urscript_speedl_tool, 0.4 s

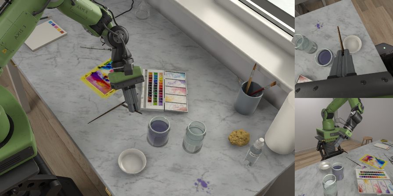R 7 854 667, 27 76 -59, -89 -3 -45, 4. Camera 1050, 5 77 64, 100 -6 0

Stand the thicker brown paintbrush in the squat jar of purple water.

speedl(in_tool([0.177, -0.138, 0.060, -0.07, 0.49, 0.10]), a=5)
rq_move(255)
